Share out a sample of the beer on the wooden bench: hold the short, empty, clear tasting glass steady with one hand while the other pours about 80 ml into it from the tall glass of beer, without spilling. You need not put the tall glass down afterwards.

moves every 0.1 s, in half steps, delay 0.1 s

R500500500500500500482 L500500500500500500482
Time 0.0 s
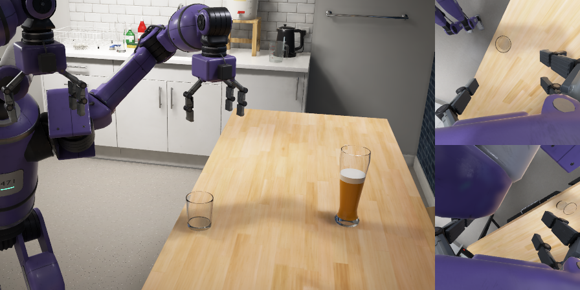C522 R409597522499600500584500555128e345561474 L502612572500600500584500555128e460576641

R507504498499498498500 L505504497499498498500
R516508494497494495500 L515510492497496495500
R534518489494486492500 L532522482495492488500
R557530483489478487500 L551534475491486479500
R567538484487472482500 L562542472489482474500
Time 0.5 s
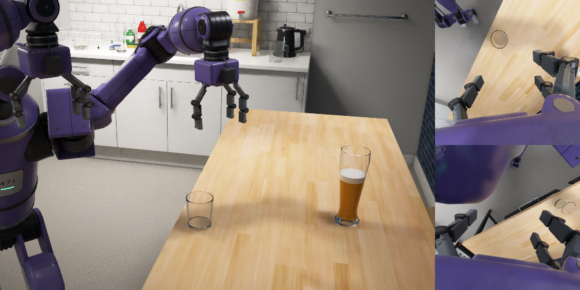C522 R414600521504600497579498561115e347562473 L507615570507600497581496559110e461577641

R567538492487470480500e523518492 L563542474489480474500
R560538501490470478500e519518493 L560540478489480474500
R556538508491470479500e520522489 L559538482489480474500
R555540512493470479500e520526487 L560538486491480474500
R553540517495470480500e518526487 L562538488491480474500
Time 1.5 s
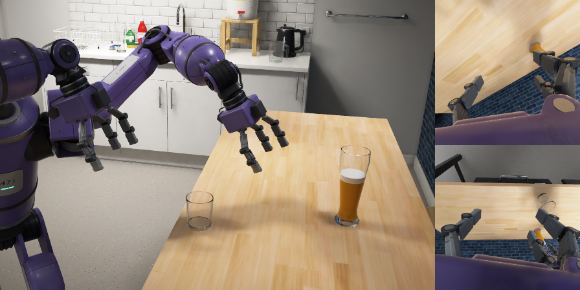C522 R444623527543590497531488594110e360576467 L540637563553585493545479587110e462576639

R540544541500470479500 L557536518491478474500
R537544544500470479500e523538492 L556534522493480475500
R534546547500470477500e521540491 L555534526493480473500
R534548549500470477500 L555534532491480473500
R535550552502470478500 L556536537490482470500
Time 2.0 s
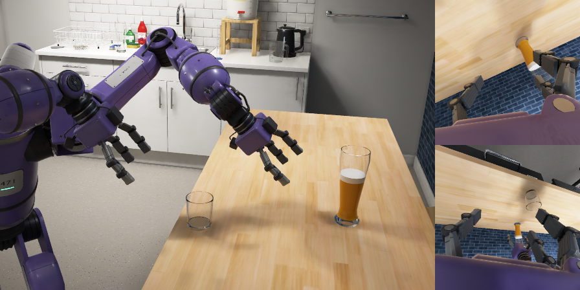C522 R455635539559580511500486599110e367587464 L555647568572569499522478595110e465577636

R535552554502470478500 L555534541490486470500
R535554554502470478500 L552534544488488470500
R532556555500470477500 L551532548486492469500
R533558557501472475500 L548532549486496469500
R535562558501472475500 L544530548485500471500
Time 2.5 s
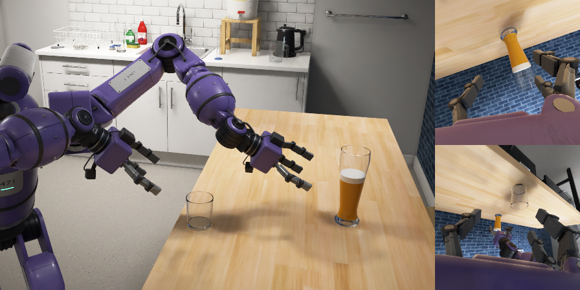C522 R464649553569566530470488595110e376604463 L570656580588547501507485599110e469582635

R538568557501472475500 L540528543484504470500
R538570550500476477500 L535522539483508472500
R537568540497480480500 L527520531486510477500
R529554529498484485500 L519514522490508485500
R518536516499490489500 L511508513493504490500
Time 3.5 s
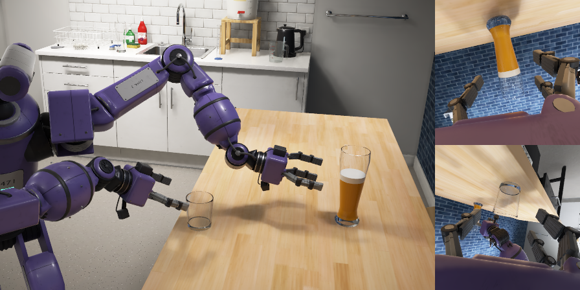C522 R476671568572550548445500584110e386632468 L580663592597521488512500599110e474590636

R525516515 L533508495
R541528524 L552512492
R551536531 L567516490
R557538535 L574516490
R555536534501500498492 L571516491500500500492
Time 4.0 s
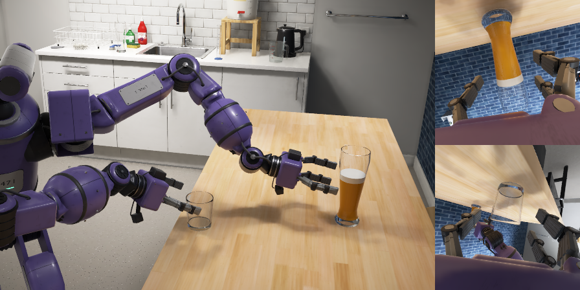C522 R484676574572550548445500584110e392636475 L591666590597521488512500599110e479596633

R544530529 L558512494
R533524522 L545510494
R523516515 L530504496
R514510508 L518504497
R507504504 L509502498
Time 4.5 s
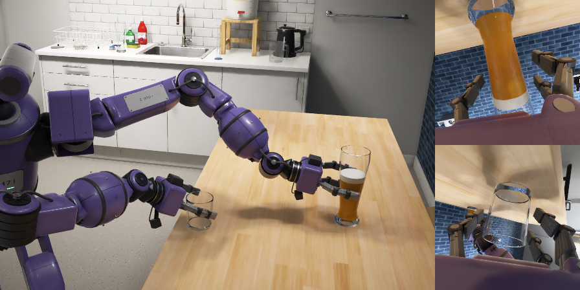C522 R496684581573550548445500584102e399641485 L606669588597521488512500599102e485606627

hold
hold
R498498499500500500460 L498500499500500500460
R500498500500500500460 L500500500500500500460
R500500500500500500460 L500500500500500500460
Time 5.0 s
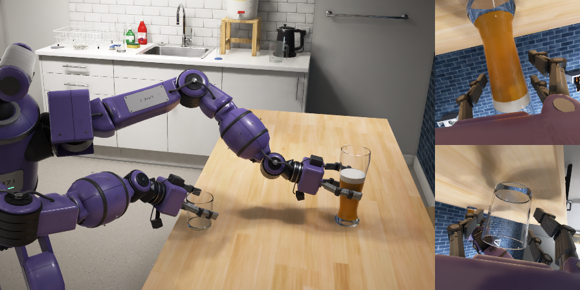C522 R496684581573550548445500584102e400642486 L607669588597521488512500599087e486607627

R500500500500500500460 L500500500500500500472
R500500500500500500471
hold
hold
L500492500
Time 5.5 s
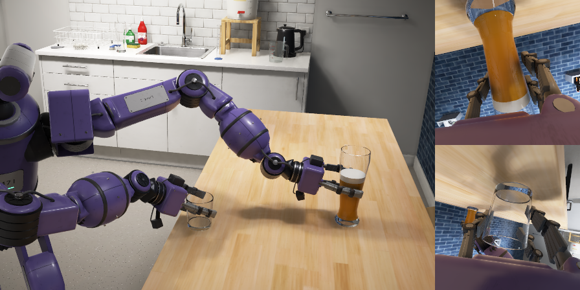C522 R496684581573550548445500584073e400642486 L607669588597521488512500599068e486607627

L500484500
L500468500
L499452502
L498454501
L498466501
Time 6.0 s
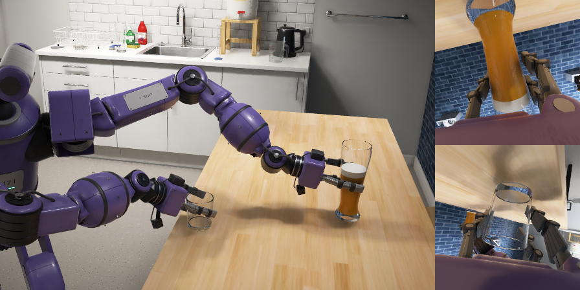C522 R496684581573550548445500584073e400642486 L607663588597522488512500599068e485604628

L498482499
hold
hold
hold
hold
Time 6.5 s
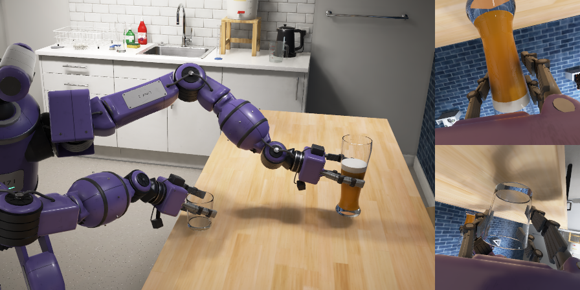C522 R496684581573550548445500584073e400642486 L607661588597521488512500599068e484603629

hold
L498494501
hold
L498494501
hold
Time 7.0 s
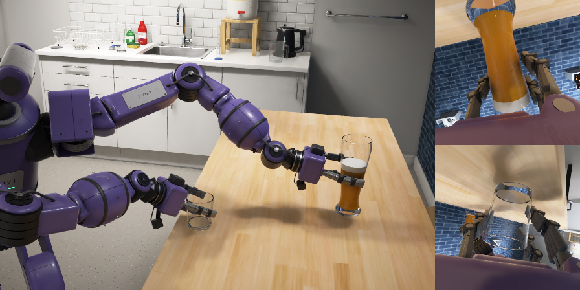C522 R496684581573550548445500584073e400642486 L607660588597521488512500599068e483602629

hold
L496494501502502499500
L492494500503504497500
L484494499506508493500
L475496501511512491500
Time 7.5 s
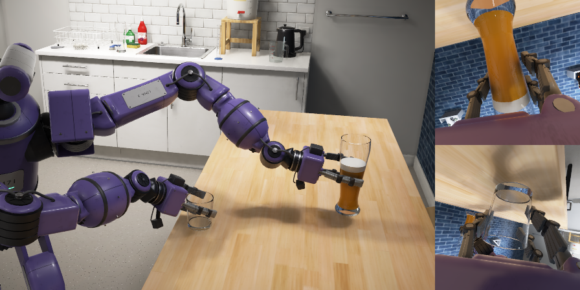C522 R496684581573550548445500584073e400642486 L606660588597520486514498599068e483602629

L462496504516516488500
L449496502518520487500
L441496502520522487500
L435498502520522487500
L429500502521522485500
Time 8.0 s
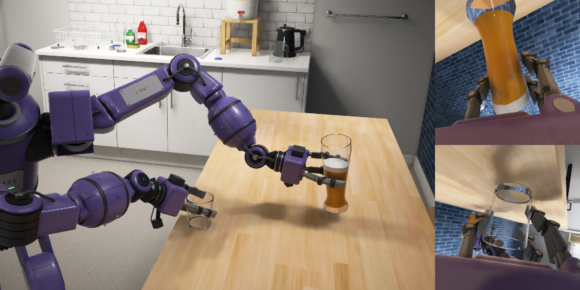C522 R496684581573550548445500584073e400642486 L593660589595512472530480593068e479596633

L422502503519522485500
L419504506519522485500e479478517
L417504505521522485500
L416504503521522485500
R496500499 L414506502521522485500
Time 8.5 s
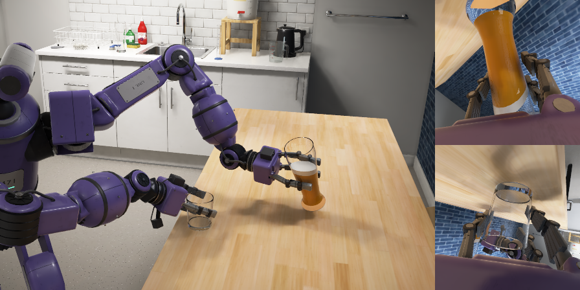C522 R496684581573550548445500584073e400641486 L574661590589506456543460581068e473589637

L412506502519522485500
L414506502520522483500
L415508501521522483500
L417508499521522485500
L421508500521522485500
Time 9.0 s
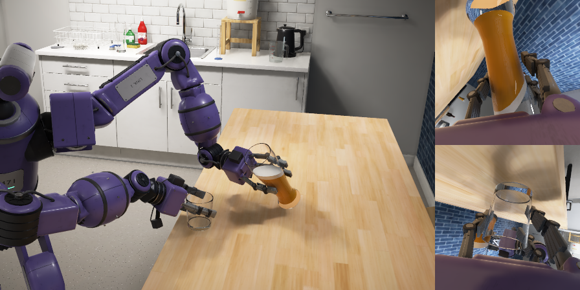C522 R496684581573550548445500584073e400641486 L548664590578504438551438559068e469584637

L425510499521522485500
L430510497519522485500
L437510496519522485500
L446510493519522485500
L458510494518518487500
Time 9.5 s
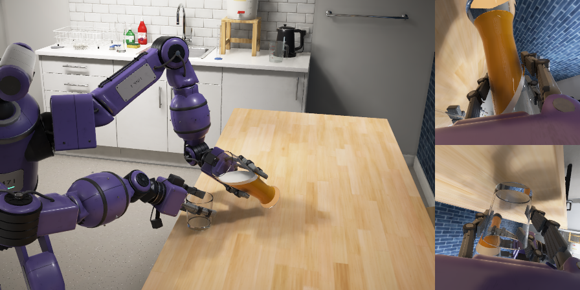C522 R496684581573550548445500584073e400642486 L529667589564507423551422536068e468582636

L468508495516514488500
L478504496511512491500
L487502496508508494500
L493500496505504495500
L496498499503502497500
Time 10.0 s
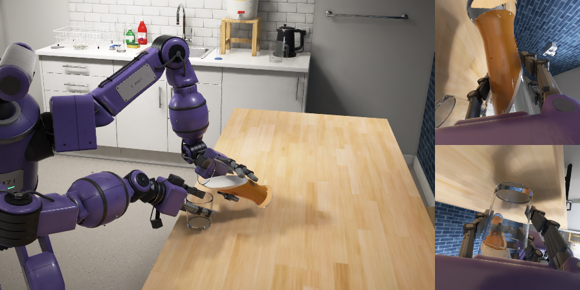C522 R496684581573550548445500584073e400642486 L522670588556511418548415521067e469581635

hold
hold
hold
hold
hold
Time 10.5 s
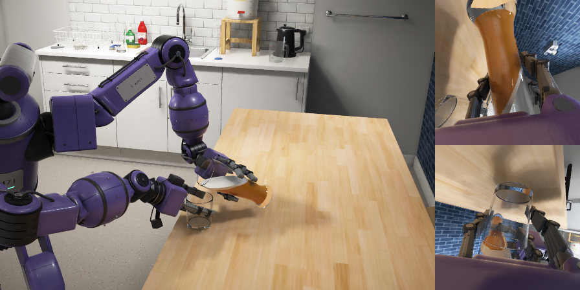C522 R496684581573550548445500584073e400642486 L522670588555511417547414521067e469581635

L500498500
hold
hold
hold
hold
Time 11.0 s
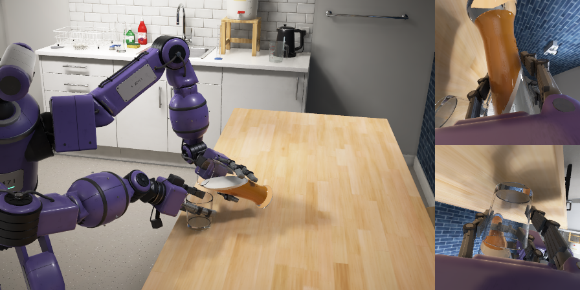C522 R496684581573550548445500584073e400642486 L522670588555511417547414521067e469581635

hold
hold
hold
hold
hold
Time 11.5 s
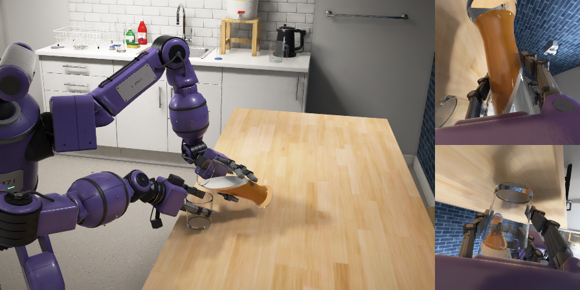C522 R496684581573550548445500584073e400641486 L522670588555511417547414521067e469581635

hold
hold
L500494500502500494500
L500492500503500490500
L498492499505500489500e494500507
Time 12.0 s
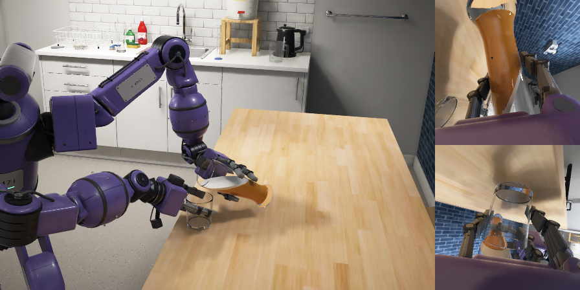C522 R496684581573550548445500584073e400642486 L522670588555510417546414520067e469581635

L498490499506500485500
L500486500507500483500
L500486500506500485500
L498488499506500487500
L498492499505500489500
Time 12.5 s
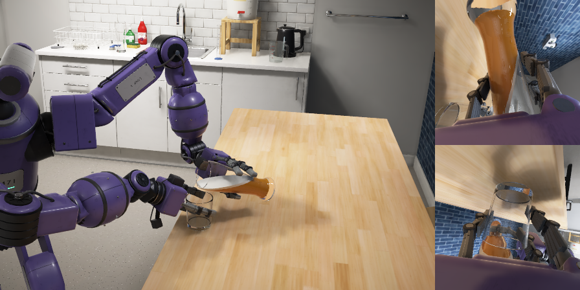C522 R496684581573550548445500584073e400642486 L522667588557507418535407516067e468581636

L498492499505500491500
L498490499505500491500
L498492499502500492500
L500494500502500494500
L500496500
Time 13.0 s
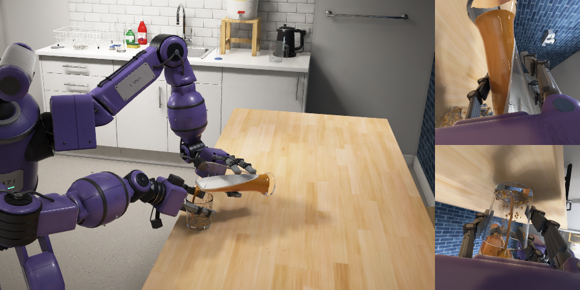C522 R496684581573550548445500584073e400642486 L522666588557506418527404512067e467580636

hold
L498496499501500498500
hold
hold
L500496500501500498500
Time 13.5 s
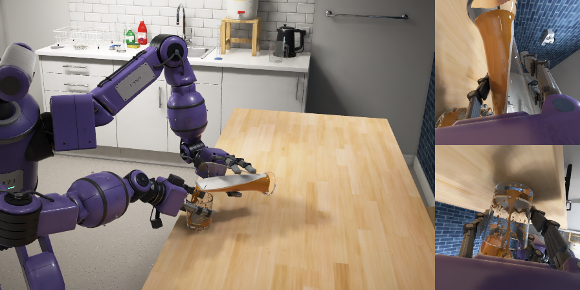C522 R496684581573550548445500584073e400642486 L522666588557505418525404512067e467580636

hold
hold
hold
hold
hold
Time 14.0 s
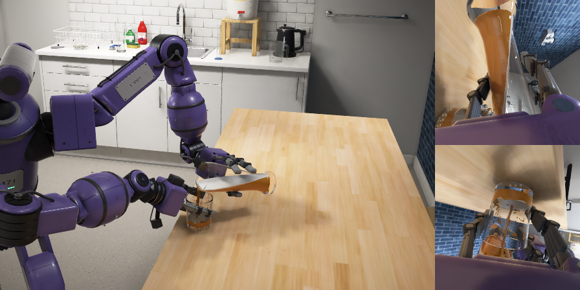C522 R496684581573550548445500584073e400642486 L522666588557505418525404512067e467580636

hold
hold
hold
hold
hold
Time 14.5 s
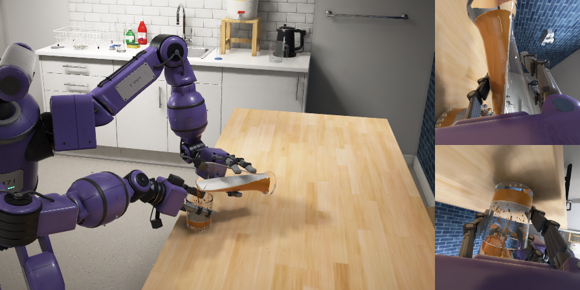C522 R496684581573550548445500584073e400642486 L522666588557505418525404512067e467580636

hold
hold
hold
L498496501502500499500
L498496501503500497500
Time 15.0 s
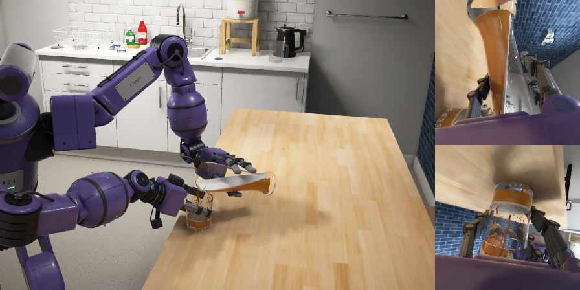C522 R496684581573550548445500584073e400642486 L522665588557505418525404511067e467580636

L498498499500500500500
L500502500496500507500
L500506500494500515500
L500510500493500519500
L500512500490500520500
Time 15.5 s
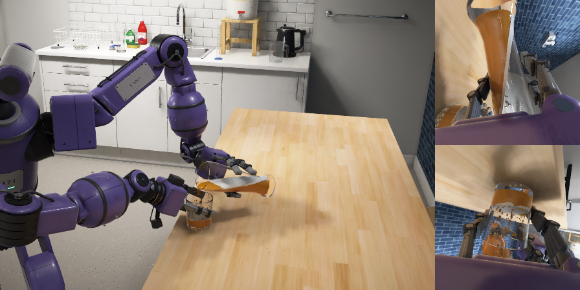C522 R496684581573550548445500584073e400642486 L522666588557507418530406513067e467580636

L500512500490500522500
L498508499492500521500
L498504499494500515500
hold
L500498500499500502500
